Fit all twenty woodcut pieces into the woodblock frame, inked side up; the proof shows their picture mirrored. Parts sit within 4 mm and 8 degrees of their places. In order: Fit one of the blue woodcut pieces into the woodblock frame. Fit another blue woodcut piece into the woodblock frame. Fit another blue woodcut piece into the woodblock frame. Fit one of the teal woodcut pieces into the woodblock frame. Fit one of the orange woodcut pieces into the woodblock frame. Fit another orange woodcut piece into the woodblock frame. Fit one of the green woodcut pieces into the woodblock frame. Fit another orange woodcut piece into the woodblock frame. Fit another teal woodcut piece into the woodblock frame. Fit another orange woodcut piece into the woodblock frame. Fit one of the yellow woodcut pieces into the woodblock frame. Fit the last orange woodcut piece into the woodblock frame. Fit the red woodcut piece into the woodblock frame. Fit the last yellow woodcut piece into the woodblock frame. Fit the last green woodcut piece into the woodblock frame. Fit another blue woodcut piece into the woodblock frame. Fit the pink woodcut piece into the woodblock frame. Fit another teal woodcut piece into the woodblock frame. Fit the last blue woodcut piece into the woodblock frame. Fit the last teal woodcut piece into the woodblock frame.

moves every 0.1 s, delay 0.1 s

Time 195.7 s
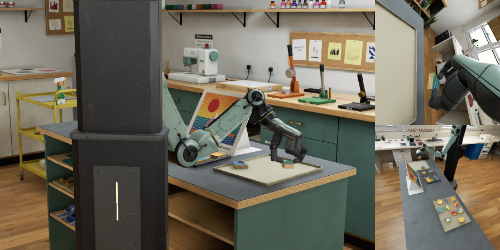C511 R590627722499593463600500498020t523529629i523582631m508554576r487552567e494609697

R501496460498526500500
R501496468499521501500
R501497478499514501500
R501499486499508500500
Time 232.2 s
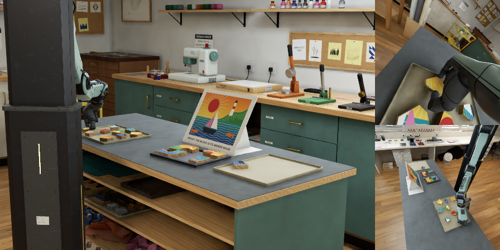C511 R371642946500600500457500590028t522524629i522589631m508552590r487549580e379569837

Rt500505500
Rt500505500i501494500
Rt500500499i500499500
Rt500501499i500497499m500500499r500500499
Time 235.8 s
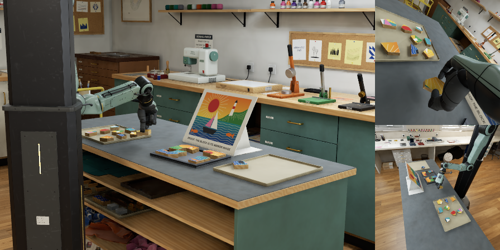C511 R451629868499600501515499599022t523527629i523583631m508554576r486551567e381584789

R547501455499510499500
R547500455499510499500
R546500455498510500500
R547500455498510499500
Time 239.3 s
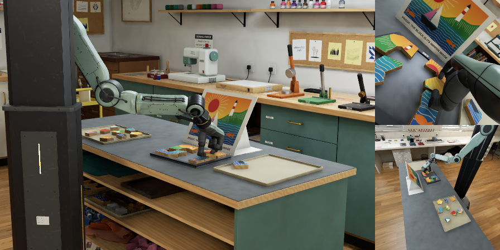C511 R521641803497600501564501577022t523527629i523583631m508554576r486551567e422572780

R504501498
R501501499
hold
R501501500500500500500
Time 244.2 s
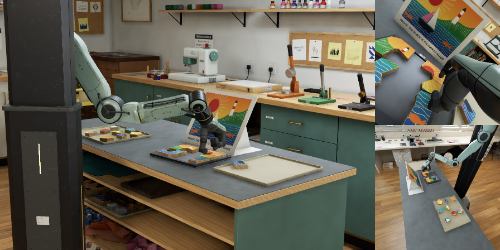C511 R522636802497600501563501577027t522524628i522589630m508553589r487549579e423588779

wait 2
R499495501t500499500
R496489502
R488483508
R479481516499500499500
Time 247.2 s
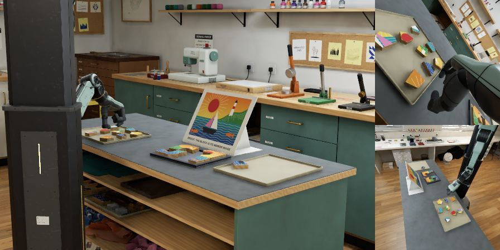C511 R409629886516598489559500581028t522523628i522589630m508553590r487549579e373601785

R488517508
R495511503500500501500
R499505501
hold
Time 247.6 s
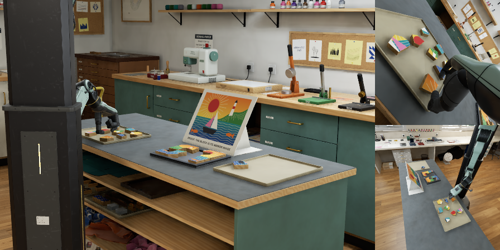C511 R403636890516598488559500581028t522523628i522589630m508553590r487549579e373601787

R500500500
hold
hold
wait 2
R500505500
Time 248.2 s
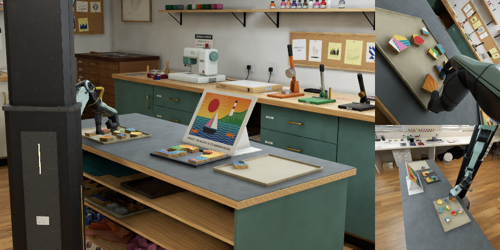C511 R403637890516598489559500581028t522523628i522589630m508553590r487549579e373601787

R500509500
R500510500
R500509500
R500507500
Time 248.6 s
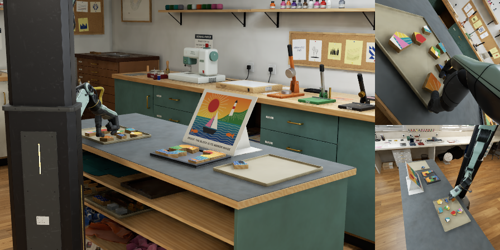C511 R403640890516598488559500581028t522523628i522589630m508553590r487549579e373601786

R500504500
hold
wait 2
Rt500503500i500497500
Rt500505500i501495500
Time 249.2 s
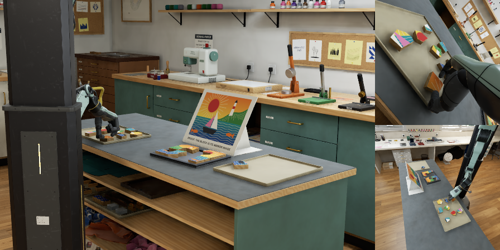C511 R403642890516598488559500581028t522523628i522589630m508553590r487549579e373601786

hold
Rt500504500i501495500
Rt500503500i500495500
Rt500499500i500499500
Rt500501499i500498499m500500499r500500499
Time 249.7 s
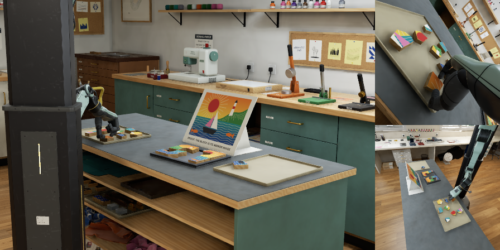C511 R403642890516598489559500581021t522528629i523583631m508553590r487549579e373601786

Rt501504498i501496498m500500496r500500496
Rt501506498i501495498
Rt500507498i501493498m500500496r500500496
Ri501492498m500500496r500500497
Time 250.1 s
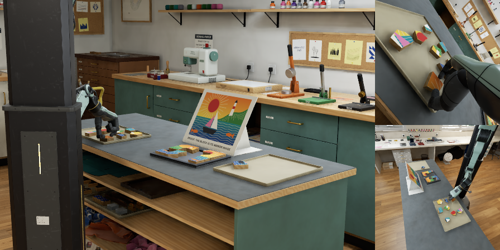C511 R403642890516598489559500581021t523528629i523583630m508553586r487549576e373601786

Rm500500496r500500497
Rt500507498m500500496r500501497
Rm500500496r500501497
Rm500500496r500501497
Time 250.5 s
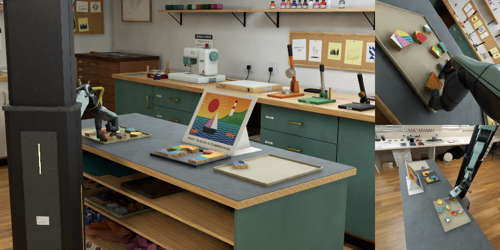C511 R403642890516598489559500581021t523528629i523583631m508553581r487549572e373601786

R500499500m500500497r500501497
R500496500m500501497r500501497
R500490500
R500484500
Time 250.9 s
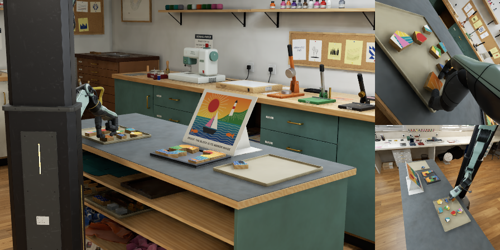C511 R403640890516598488559500581021t523528629i523583631m508553577r487551568e373601786

R503482499
R507483496
R515485492
R524487486
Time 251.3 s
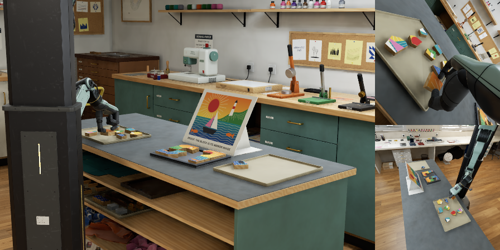C511 R405633889516598489559500581021t523528629i523583631m508554576r487551568e373601787

R534491480
R545495474
R550497471
R551498471
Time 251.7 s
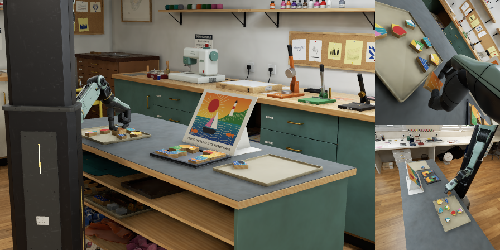C511 R422629880515598489558500581021t523528629i523583631m508554576r487551568e373601783

R550500471
R549500472
R550500471
R552499471
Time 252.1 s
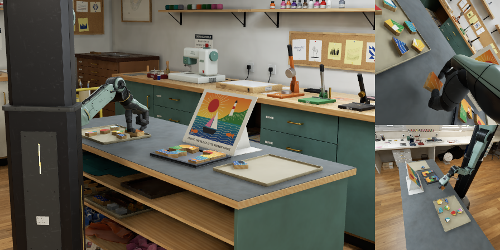C511 R444629867515598489558500581021t523528629i523583631m508554576r487551568e372601782

R552500470
R552500470
R552500470
R552499471
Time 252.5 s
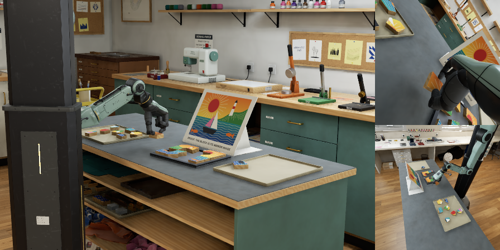C511 R467629854515598489558500581021t523528629i523583631m508554576r487551568e377601786

R552500470
R552500470
R552500470
R551502470
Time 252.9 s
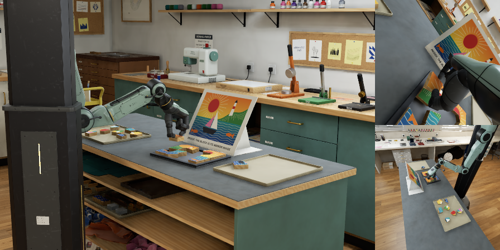C511 R491629841515598489558500581021t523528629i523583631m508554576r487551568e390599790

R548505472
R540509477
R530510483
R519509490
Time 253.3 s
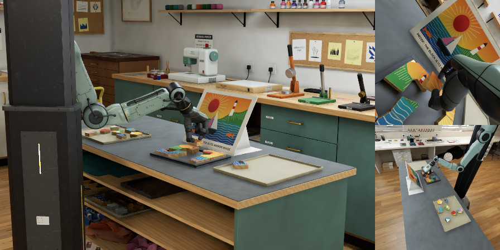C511 R511633830515598489558500581021t523528629i523583631m508554576r487551568e405595790

R510507495
hold
hold
R499500500
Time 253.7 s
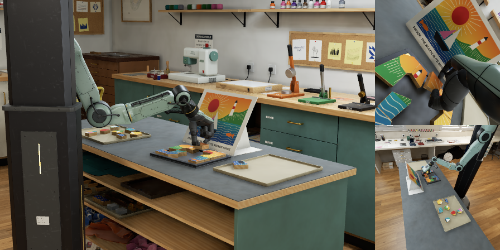C511 R515635828516598489559500581021t523528629i523583631m508554576r487551568e409594790

hold
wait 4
R499502500500499499500t499507498i502491497r500501500
R499504500
R500504500500499499500
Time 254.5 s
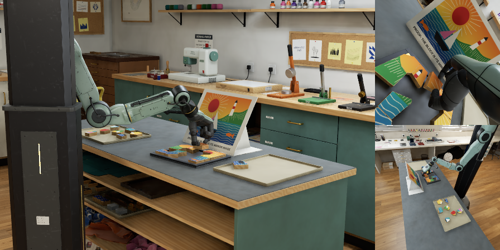C511 R515635828517598489558500581021t522528629i523583631m508554576r487551568e409594790

R501504500
R500504500
R500503500
R500502500
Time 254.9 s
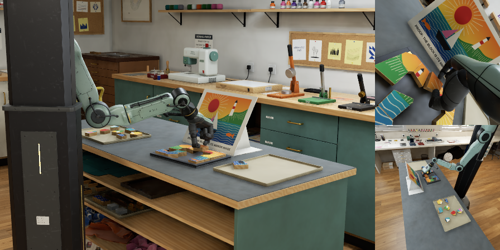C511 R515637828517598489557499582021t521528629i523583631m508554576r487552568e408595790

hold
hold
hold
R500501500
R500504500
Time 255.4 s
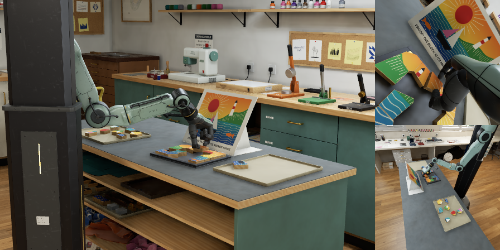C511 R515638828518598489557499582021t521528629i523583631m508554576r487552568e408595790

R499504500
R499503500
R500503501
R501504502
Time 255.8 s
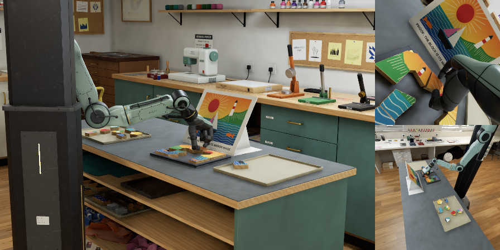C511 R515640828518598489557499582021t521528629i523583631m508554576r487552568e408595790

R501503502
R501502501
R500501500
hold
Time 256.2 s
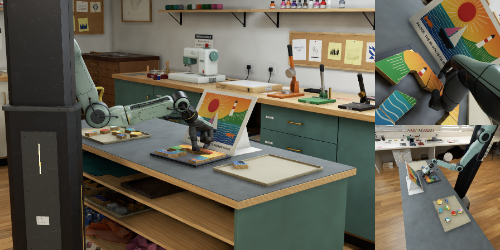C511 R515641828517598489557499582021t522528629i523583631m508554576r487552568e408595790

hold
Rt501507498i501493497
Rt500503499i500497499
Rt500499500i500501500
hold
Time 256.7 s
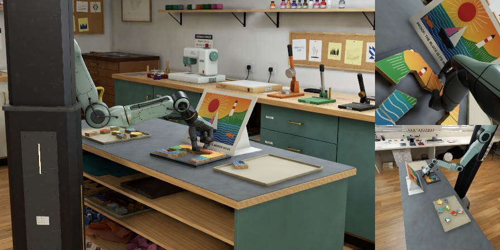C511 R515641828518598489557499582021t522528629i523583631m508554576r487552568e408595790

hold
Rt500498500i500502500
R500500500t500497500i499504500m500499503r500499503
Rt500496500i499505500m500500507r500497507
Rt500498499i499504499m500500507r500497508
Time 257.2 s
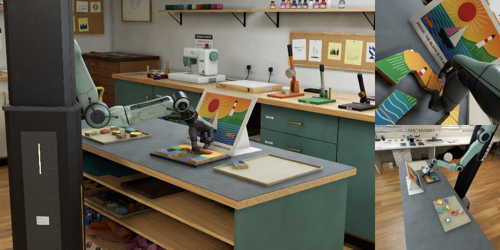C511 R515641828518598489557499582025t521525629i523586631m508553578r487551569e408595790

Rm500500507r500498508
Rm500499506
R500497500t501500500m500499505r500500503
R500493500m500500504
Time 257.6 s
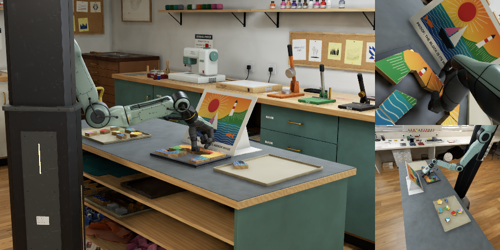C511 R515641828517598489557499582028t521524628i522589630m508552587r487548578e408595790

R500490500i500499500r500500501
R500490500
R500493500
hold
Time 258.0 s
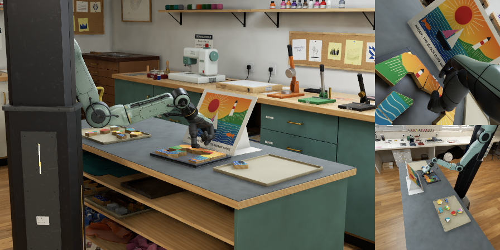C511 R515637828518598489557499582028t522524629i522588630m508553590r487548579e408594790

R500499500
hold
Ri500501500
R496494503500501501500t499498501i499502501
R492486506500503501500
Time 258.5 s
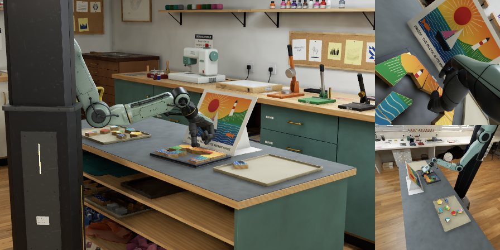C511 R515636828518598489557499582028t522523629i522588630m508553590r487548579e409594790

R485484513501506501500
R477486521501509502500
R466490530502512503500
R457494537503515503500
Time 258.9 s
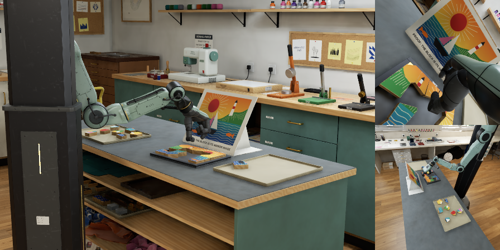C511 R508630834515598489564499576031t521522630i522590631m508553590r487548579e404596792

R453498541503517503500
R453499541503517503500
R453500541504518503500
R453501541504518503500
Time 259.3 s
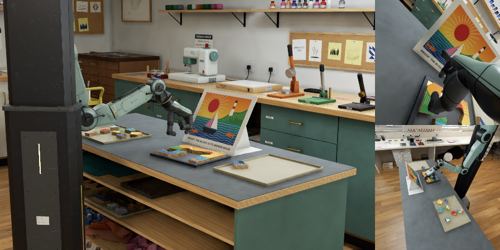C511 R488629851508599490581499558031t521522630i522590631m508553590r487548579e391599794

R452501541504517503500
R452500541505517502500
R452500542505517502500
R452500542505517502500
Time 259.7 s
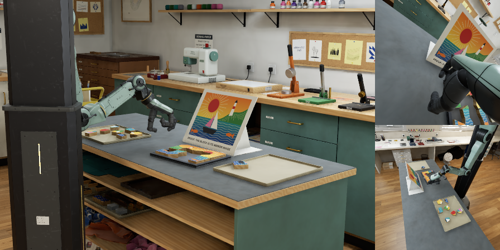C511 R466629869503600495594499534031t521522630i522590631m508553590r487548579e384600796

R453500541505518502500
R452500541505518502500
R452500542504517502500
R452501542504517501500
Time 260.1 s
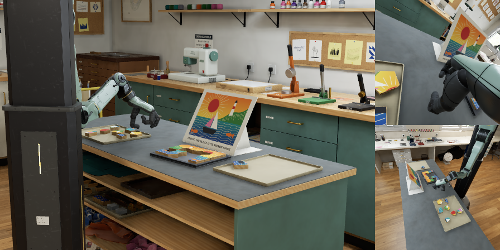C511 R445629887501600502600498507031t521522630i522590631m508553590r487548579e382599804

R452501542505517501500
R451500541505517501500
R451500541504518501500
R452500541504518500500
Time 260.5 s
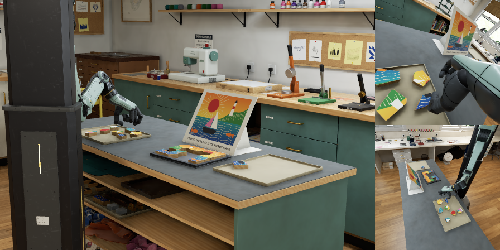C511 R423629905503600509598499480031t521522630i522590631m508553590r487548579e378594819

R455502539504516500500
R458504536504514500500
R462506532504513500500
R468510527503511500500
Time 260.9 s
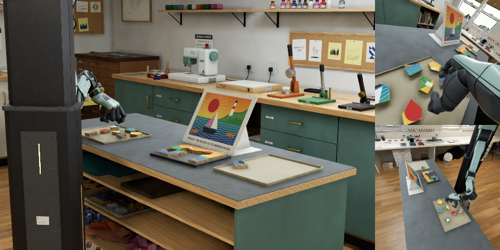C511 R403630922508599514590499456031t521522630i522590631m508553590r487548579e371585839

R474513522502509500500
R481513516502507500500
R488511511501504500500
R494506505501502500500
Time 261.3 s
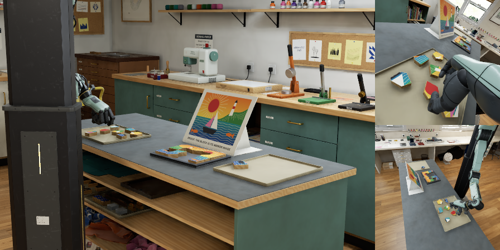C511 R391635932512598516582499443031t521522630i522590631m508553590r487548579e365574852

R498501501
hold
hold
hold
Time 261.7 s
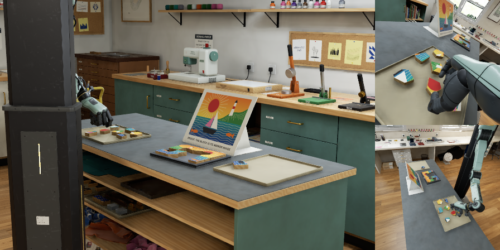C511 R389637933512598516581500442031t521522630i522590631m508553590r487548579e364572854

hold
hold
R500505500
R501509501500500501500
R501510501
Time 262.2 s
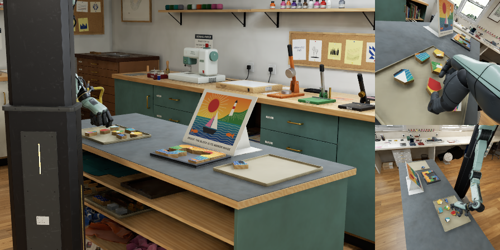C511 R389638933512598516581500442031t521522630i522590631m508553590r487548579e364572854

R500510500
R500508500
R500504500
hold
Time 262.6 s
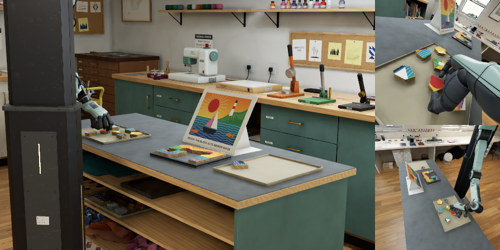C511 R389642934511598516581500442031t521522630i522590631m508553590r487548579e364571855

hold
hold
Rt501504499i501497499
Rt501505499i501495499
Rt501505499
